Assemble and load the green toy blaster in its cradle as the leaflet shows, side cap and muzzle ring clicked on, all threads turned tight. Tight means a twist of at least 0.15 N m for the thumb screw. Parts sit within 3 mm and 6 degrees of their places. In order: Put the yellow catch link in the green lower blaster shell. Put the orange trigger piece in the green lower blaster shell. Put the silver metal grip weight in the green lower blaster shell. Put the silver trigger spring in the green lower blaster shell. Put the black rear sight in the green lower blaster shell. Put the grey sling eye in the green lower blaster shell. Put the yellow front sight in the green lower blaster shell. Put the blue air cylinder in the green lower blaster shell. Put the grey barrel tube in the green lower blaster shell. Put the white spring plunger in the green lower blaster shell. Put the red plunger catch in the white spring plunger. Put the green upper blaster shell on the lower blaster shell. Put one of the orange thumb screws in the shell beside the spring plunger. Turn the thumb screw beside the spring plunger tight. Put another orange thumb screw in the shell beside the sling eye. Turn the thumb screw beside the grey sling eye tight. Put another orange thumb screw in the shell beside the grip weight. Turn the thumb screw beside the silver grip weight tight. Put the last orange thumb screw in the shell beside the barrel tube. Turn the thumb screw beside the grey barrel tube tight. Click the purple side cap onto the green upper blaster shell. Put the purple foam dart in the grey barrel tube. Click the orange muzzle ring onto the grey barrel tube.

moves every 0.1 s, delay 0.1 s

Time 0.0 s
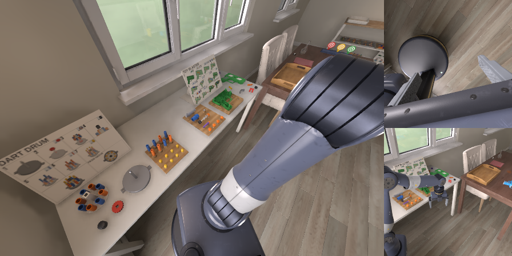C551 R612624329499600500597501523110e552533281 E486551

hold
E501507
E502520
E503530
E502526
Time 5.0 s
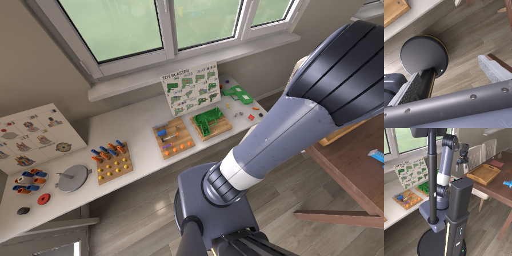C558 R613622329499600500597501522110e549530279 E487558

B529441526
B528443526
B527445524
B524449522
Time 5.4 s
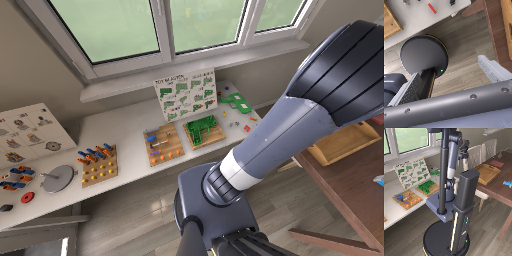C558 R613622329499600500597501522110e550530279 E487558

B523451522
B521456520
B520460518
B517465515
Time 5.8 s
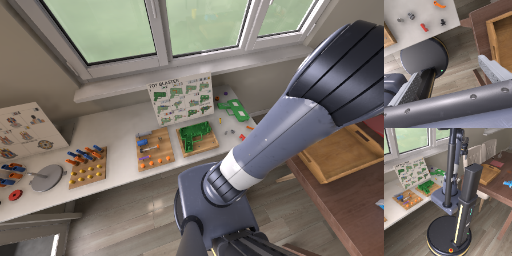C558 R613622329499600500597501522110e550530280 E487558

B515468514
B512473512
B510477510
B508482508
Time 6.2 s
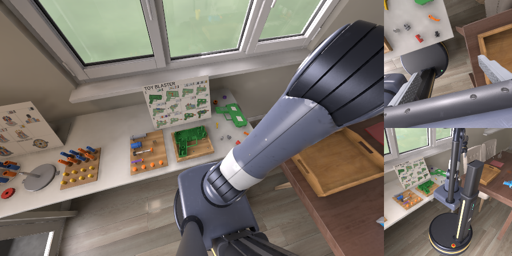C558 R613622329499600500597501522110e552530281 E487558

B506488505
B503493503
hold
hold
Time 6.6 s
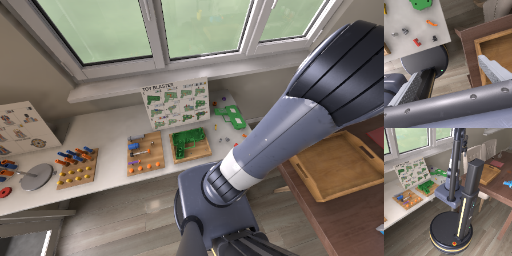C558 R613622329499600500597501522110e552530281 E487558

hold
hold
R493505505500501500460
R484512511500503500460
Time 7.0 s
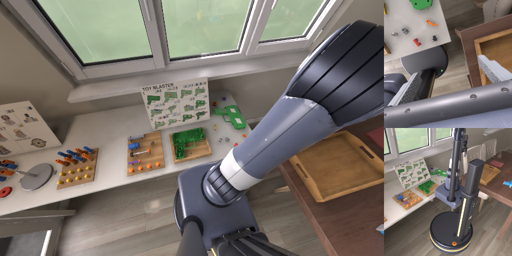C558 R613622329499600500598501522110e552530281 E487558

R475520519500505500460
R468525524500506500460
R463529528500506500460
R460530530501506500460
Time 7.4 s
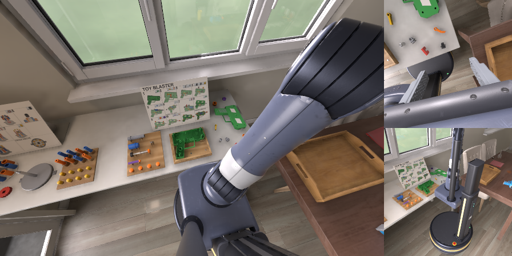C558 R601631338499600499599501515076e551531284 E487558

R459531530501506500460
R459532530501505500467
R460532531501505500500
R460531530501505501500
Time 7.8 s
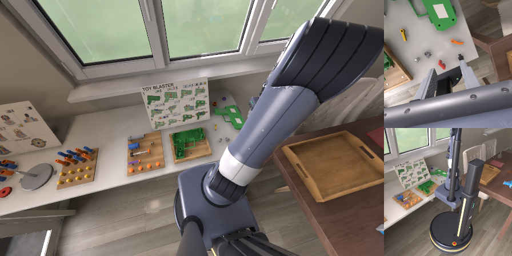C558 R582647353500600500600500505035e550534296 E487558

R459531530500505501500
R459532531500505500500
R460531530501505500500
R460531530501505501500
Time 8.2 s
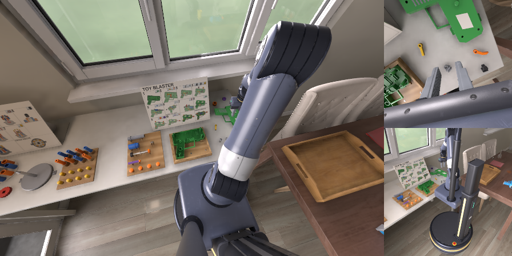C558 R566659364500600499600500498029e548538307 E487558

R460532530501505501500
R463533528501505500500
R473537520501504500500
R487539510501504501500
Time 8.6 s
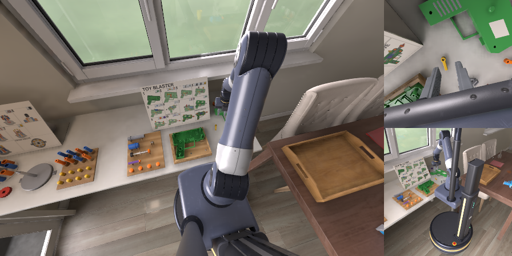C558 R550674376501600500600499491029e543547323 E487558

R496534504501503501500
R500524501
R500512499500501500500
R500503499
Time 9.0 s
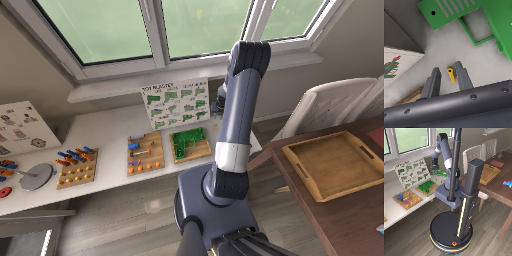C558 R548687378500600500599500487029e542556333 E487558

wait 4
R501499499
hold
hold
hold
R499507493500499500500
R497514487
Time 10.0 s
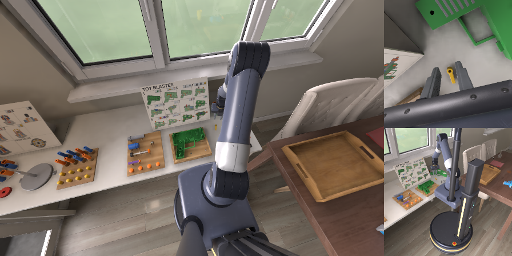C558 R548687378500600500599500487029e542556333 E487558

R496519484
R496520485501499500500
R498519490
R499515496
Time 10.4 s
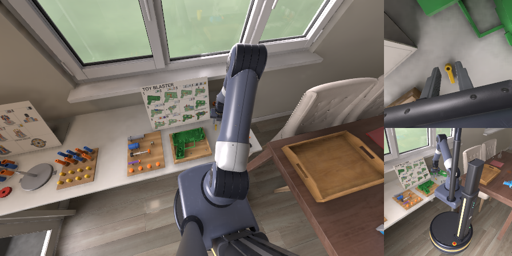C558 R547694372500600500599500488029e542559336 E487558

R500509499
hold
hold
hold
